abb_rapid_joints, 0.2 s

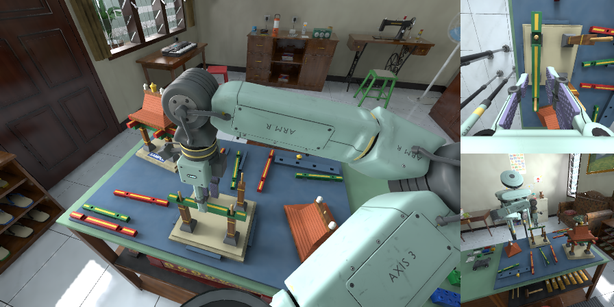R joints 67 107 -59 135 -56 98 4, 507 36 196, 0 0 -100, 95 -32 0, 32. Torso joints 609. Base. Camera 240 -5 566, 75 -4 -66, -6 -100 0
MoveAbsJ [66.7,107.2,-59.1,134.6,-56.1,97.9,4.0], vmax, fine, tool0;
g_MoveTo 32.2;
Set_torso [608.7];
Set_base [0.0,0.0,0.0];

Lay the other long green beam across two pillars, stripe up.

MoveAbsJ [65.0,106.1,-58.2,130.3,-56.7,101.7,-5.2], vmax, fine, tool0;
Set_base [0.0,0.1,0.0];
